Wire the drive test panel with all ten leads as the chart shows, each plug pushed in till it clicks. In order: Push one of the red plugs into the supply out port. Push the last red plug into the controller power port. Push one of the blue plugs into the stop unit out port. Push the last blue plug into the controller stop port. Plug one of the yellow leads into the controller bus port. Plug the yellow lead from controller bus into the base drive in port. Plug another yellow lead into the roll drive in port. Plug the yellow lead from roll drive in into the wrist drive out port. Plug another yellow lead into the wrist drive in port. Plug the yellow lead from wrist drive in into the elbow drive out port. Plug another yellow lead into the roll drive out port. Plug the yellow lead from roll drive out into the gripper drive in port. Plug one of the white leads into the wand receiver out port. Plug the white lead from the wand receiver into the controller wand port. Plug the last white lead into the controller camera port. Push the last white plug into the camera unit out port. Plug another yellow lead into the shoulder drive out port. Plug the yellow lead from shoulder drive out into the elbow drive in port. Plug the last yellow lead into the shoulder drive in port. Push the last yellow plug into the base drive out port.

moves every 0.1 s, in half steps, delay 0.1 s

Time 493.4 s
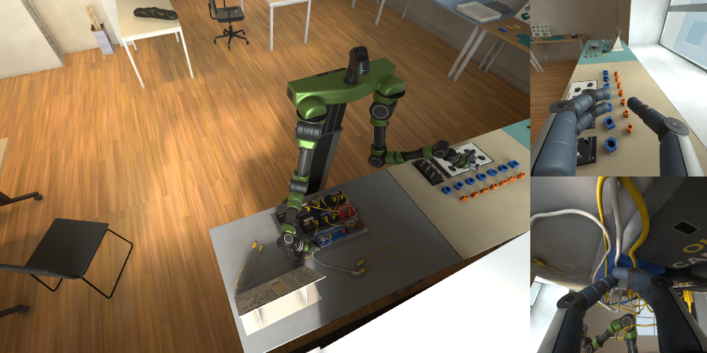C554 R569870403560568543430518569002t500490644i512501641m488518648e545828474 L786795490592534522520509402023t500521645i512480646m488480646e673829529

R499500504i500520507m500495498
R499494504t500499500i500522507m500494497
R497486506500500500500i500524508m500493497
R495480507i500525508m500492497
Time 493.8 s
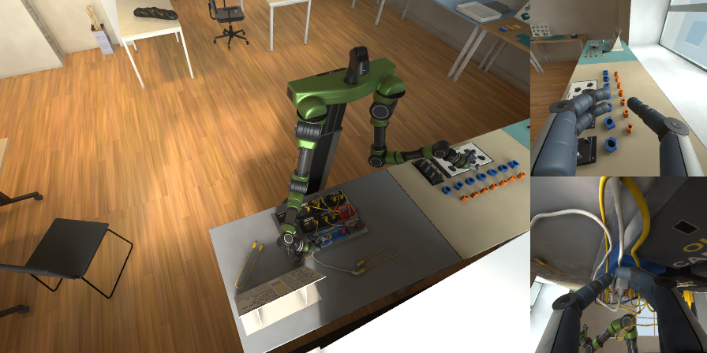C554 R569870402560568543430518569012t500483646i512505642m488519648e545828474 L786795490592534522520510402023t500521645i512480646m488480646e673829529

R495476507t500501500m500492497
R495482505i500507501m500493497
Ri500492498m500495498
Ri500488497
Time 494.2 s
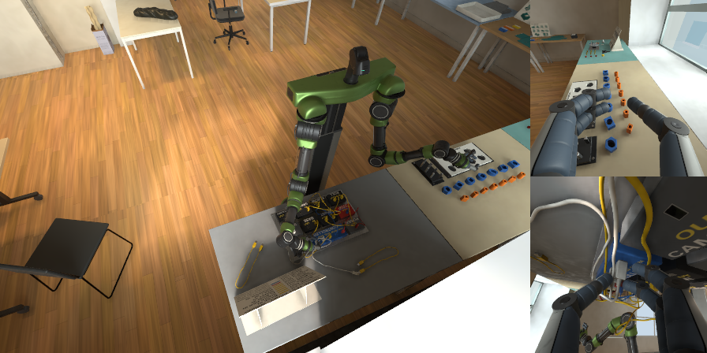C554 R568867403560568543430518569018t500484646i512527650m488511645e545828475 L786795490592534522520509402023t500521645i512480646m488480646e673829529

R500498502t500505500m500502501
Ri500491499m500504502
Rt500506500i500493500
Rt500506500i500494500
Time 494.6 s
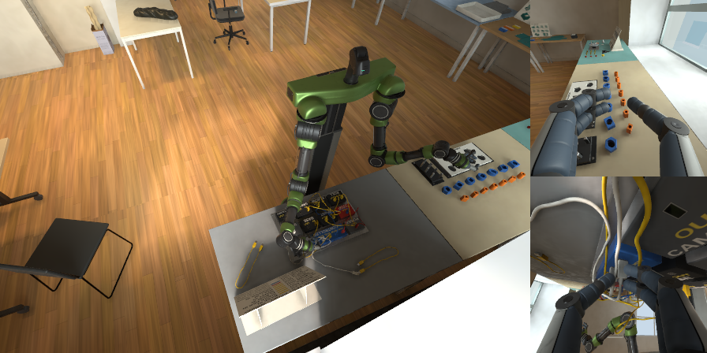C554 R568866403560568543430518569010t500487646i512514647m488514646e545828475 L786795490592534522520510402023t500521645i512480646m488480646e673829529

Rt500506499i500494499
Rt500507499i500493499m500501500
Rt500507499i500493499
Rt500503499
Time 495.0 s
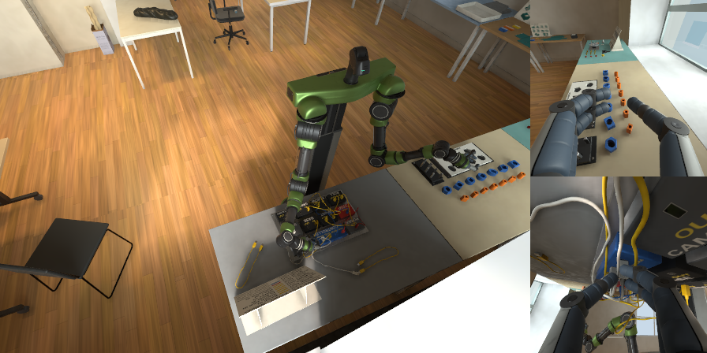C554 R568866403560568543430518569004t500491646i512509647m488516647e545828475 L786795490592534522520510402023t500521645i512480646m488480646e673829529

Rt500501499i500493499
Ri500493499
Rt500502499i500493499
Rt500509497i500494497m500496499
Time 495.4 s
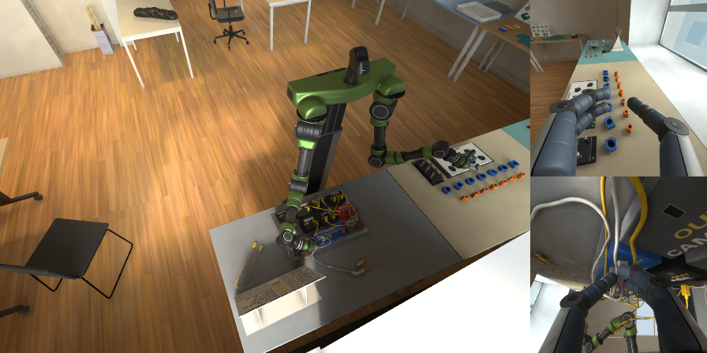C554 R568866403560568543430518569004t500490647i512506648m488516647e545828475 L786795490592534522520510402023t500521645i512480646m488480646e673829529

Rt500519490i500486492m500487495
Rt500528483i500479487m500480491
Rt500528482i500479488m500478490
R501508504t500526484
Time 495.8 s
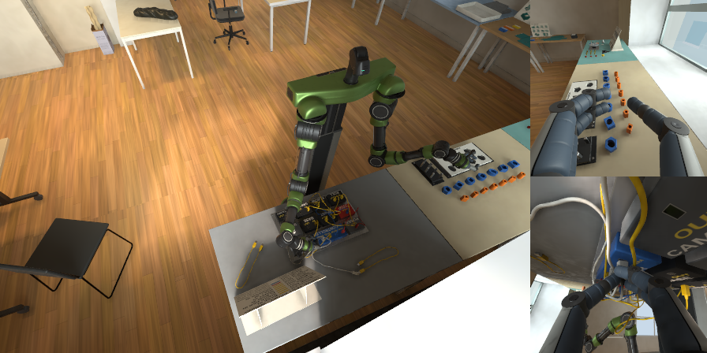C554 R568866403560568543430518569000t500495644i512502645m488515647e545828475 L786795490592534522520510402023t500521645i512480646m488480646e673829529

R499516504t500523486
R499524504
R501528504
hold
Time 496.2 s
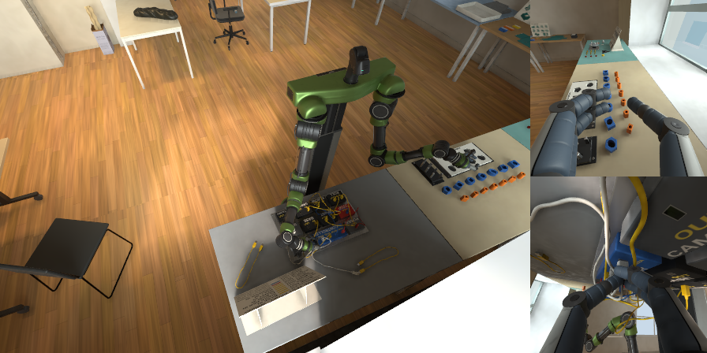C554 R568866403560568543430519569000t500498643i512502645m488515647e545828474 L786795490592534522520509402023t500521645i512480646m488480646e673829529

hold
hold
R503522507
hold
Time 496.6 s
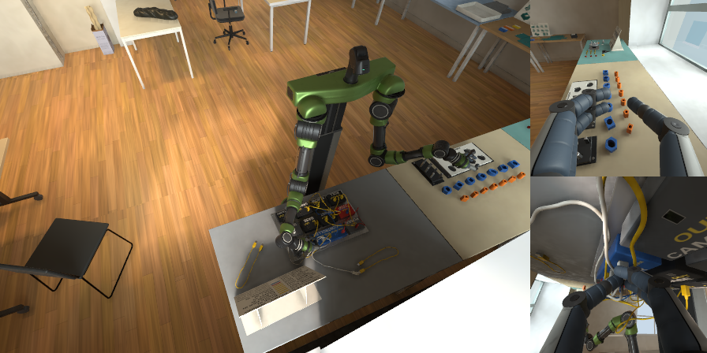C554 R567867402560567543430518569000t500498643i512502645m488515647e545828473 L786796490592534522520509402023t500521645i512480646m488480646e673829529

hold
R503524507
hold
hold
hold
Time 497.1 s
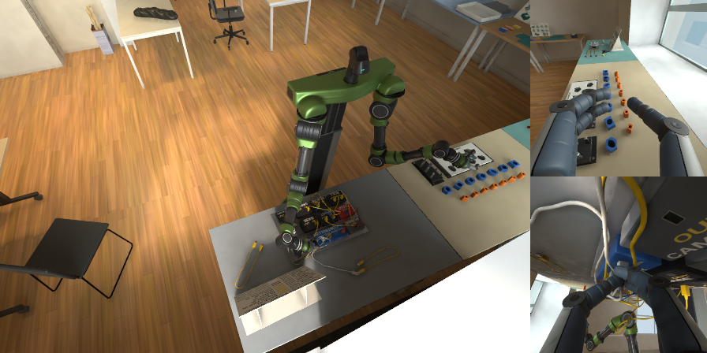C554 R567867402560567543430518569000t500498643i512502645m488515647e545828473 L786795490592534522520509402023t500521645i512480646m488480646e673829529

R505522509
hold
R505524509
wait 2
R505510507
R505498507t500515491i500487493m500482492
R505496507t500500498i500501498m500492497
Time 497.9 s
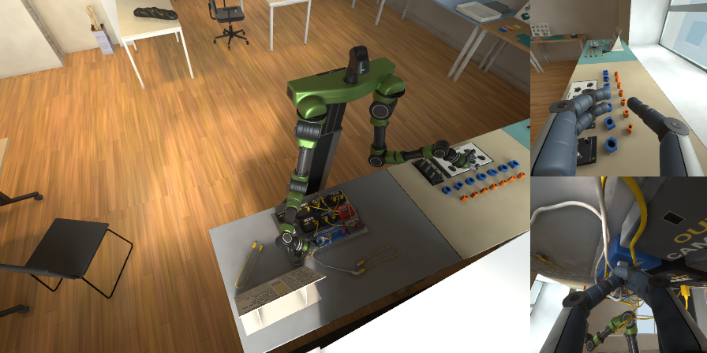C554 R567867402560567543430518569000t500497643i512502645m488515647e545828473 L786795490592534522520509402023t500521645i512480646m488480646e673829529

R503494507t500491502i500509501m500497499 L498498500
R499490504t500481503i500518501m500506500 L501506496500502502500
R492484501t500479504i500519502m500508501 L506516487501504504500
R483474495t500484502 L513534468502510510500
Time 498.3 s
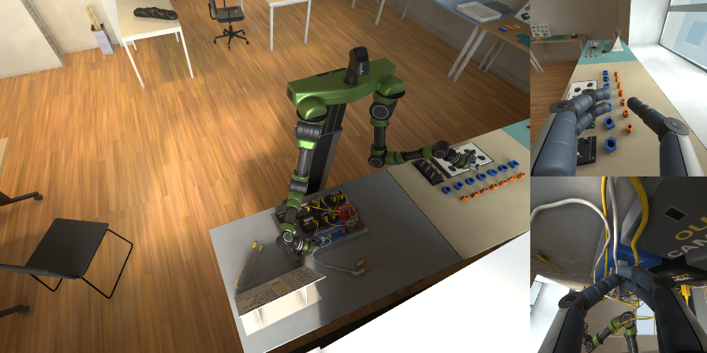C554 R568866403560568543430518569004t500490644i512510646m488514646e545828474 L786795490592534522519510402023t500521645i512480646m488480646e673829529

R471464492t500496500i500505500m500503500 L518550448506514515500
R465446489498504502500i500499500 L523568431507520521500
R463428488497508504500t500503500 L526580419511522524500
R471406492497514508500 L530586411510524526500
